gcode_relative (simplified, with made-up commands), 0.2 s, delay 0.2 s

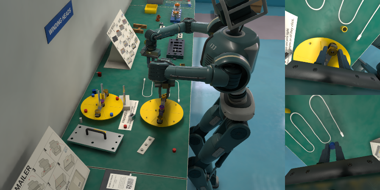R 455 -255 122, -1 1 -100, 97 -25 -1, 17. L 347 -10 84, 0 0 -100, -98 -22 0, 33. Base. Camera 256 1382 1135, 12 -79 -60, -99 -15 0

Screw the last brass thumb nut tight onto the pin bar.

T1 G91 G1 X0.0 Y0.0 Z0.0 A0.0 B0.0 C0.0 S0.0
T2 G91 G1 X0.0 Y0.0 Z0.0 A0.0 B0.0 C0.0 S35.0
